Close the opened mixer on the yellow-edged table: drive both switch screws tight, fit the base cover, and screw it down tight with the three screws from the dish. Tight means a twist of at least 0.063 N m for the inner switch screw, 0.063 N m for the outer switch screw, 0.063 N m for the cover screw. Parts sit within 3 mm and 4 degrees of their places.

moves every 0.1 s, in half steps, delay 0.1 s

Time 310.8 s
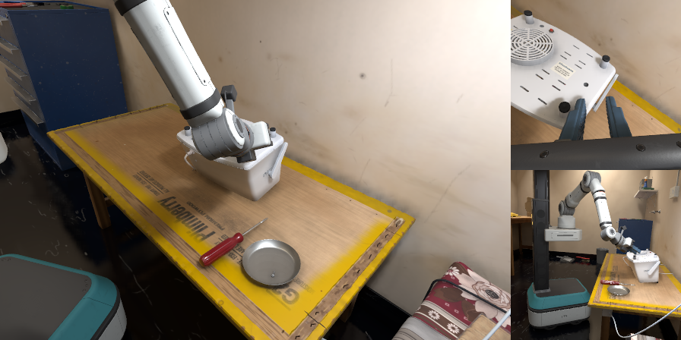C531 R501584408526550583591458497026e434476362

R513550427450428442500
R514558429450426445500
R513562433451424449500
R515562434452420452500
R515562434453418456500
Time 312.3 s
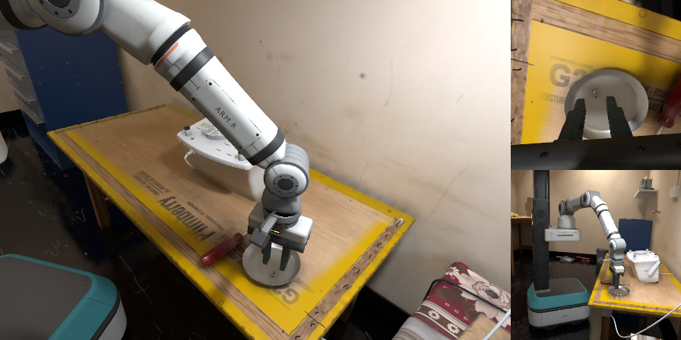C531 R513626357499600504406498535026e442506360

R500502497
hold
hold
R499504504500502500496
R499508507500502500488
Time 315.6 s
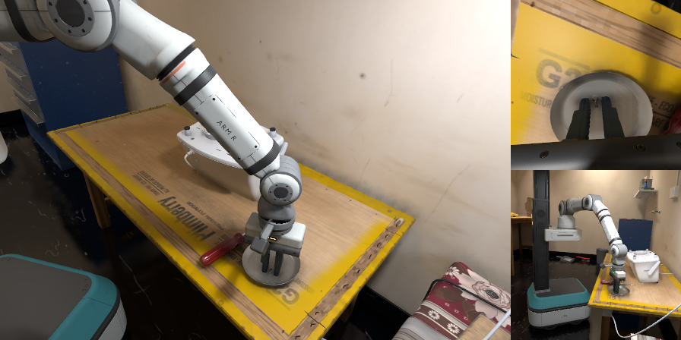C531 R511634360500600500404500529014e443511362

hold
R498500493
R497500489
R495500487
R495500487
hold
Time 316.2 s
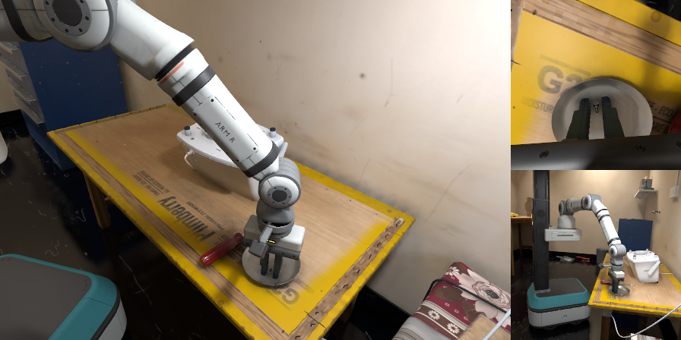C531 R510634358500600500404500529014e443510361

hold
hold
R500498500500500500486
hold
hold
hold
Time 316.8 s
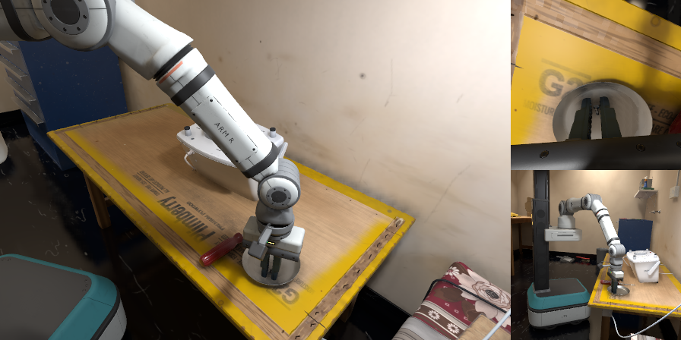C531 R510634357500600500404500529007e443510361

hold
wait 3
R500492500
R499482501500502500500
R495466506504510501500
R486454512512522505500
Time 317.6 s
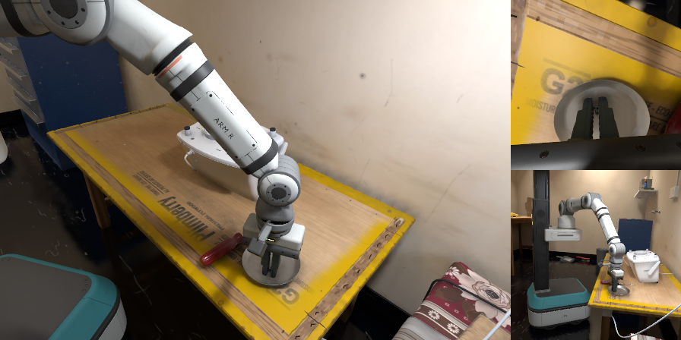C531 R510631357500600501405500530007e443508361

R474440522523542510500
R464430532533560517500
R456426544542574523500
R451424550548582528500
R450424554552586532500
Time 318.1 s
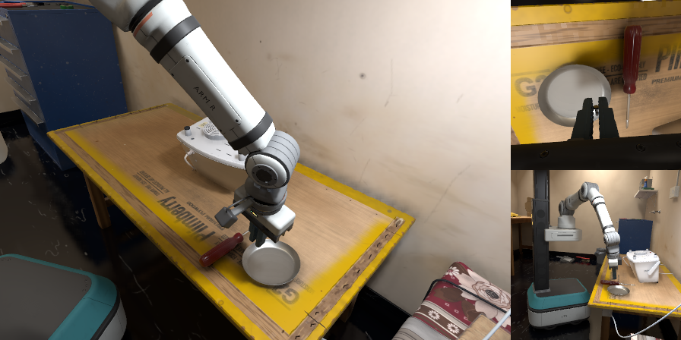C531 R501614365494596529432475569007e440494357

R451422553555586538500
R452424554555584540500
R452426554557582542500
R451436558557580547500
R453448563559576552500
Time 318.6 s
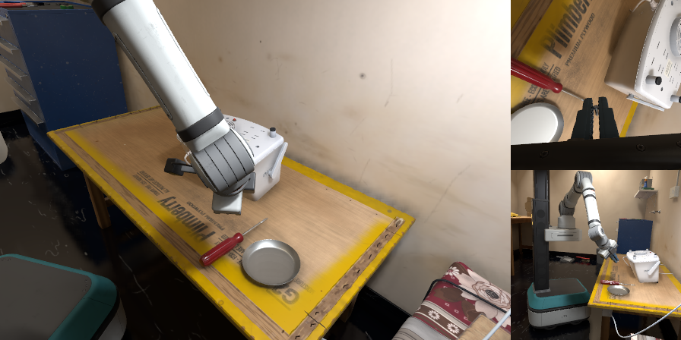C531 R488595379504569572510428569007e433478349

R450464571557572556500
R448476577557570559500
R444488584555568562500
R442494588552566565500
R437494594549566565500
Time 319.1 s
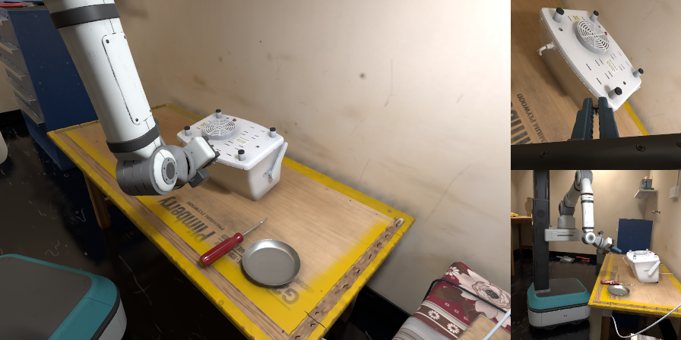C531 R474587399530537588577436501007e432474350

R433496599545564563500
R433496599537558557500
R436498596530552547500
R444498581521542536500
R454500564515530525500
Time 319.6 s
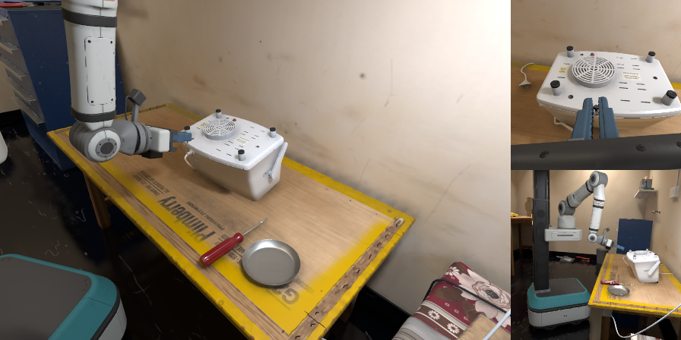C531 R456586424558532575581489442007e432474378

R470500541509518514500
R483500525505510507500
hold
hold
R500498500500500500500
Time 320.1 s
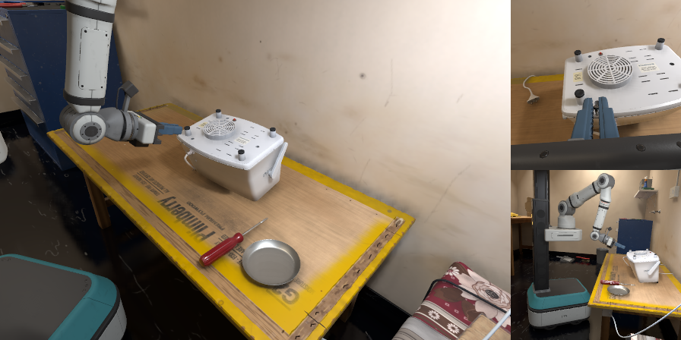C531 R450586432563535569574500432007e428474396

hold
R501500501
R509502508
R516504518
R525510529
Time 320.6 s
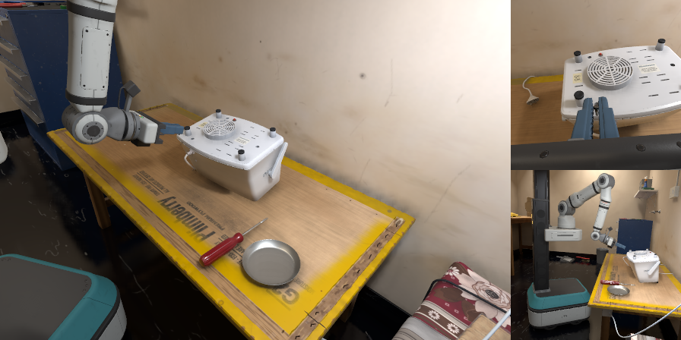C531 R451586434563534569574500432007e428474397

R532514536
R528518532
R519522521
R510522510
R503520503
